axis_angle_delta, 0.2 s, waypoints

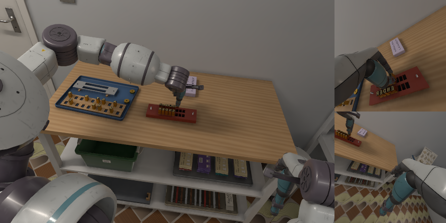R 469 -596 237, 0 0 -100, 100 0 0, 119, tips 21 -13 152, 30 130 154, 6 130 155. L 833 -134 84, 3 0 -100, -91 -42 -3, 1, tips 22 -43 153, 25 -73 155, 8 -56 79. Base. Camera 20 -418 831, 67 27 -69, 43 -90 6

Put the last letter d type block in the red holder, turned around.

right position: 0.0 0.0 0.0; thumb: 0.0 0.0 0.0
left position: 0.0 0.0 -0.6; gripper: 0.0; thumb: 0.2 -1.7 -0.5; index: 0.2 1.7 -0.6; middle: 0.0 0.0 0.0
base: 0.0 0.0 0.0
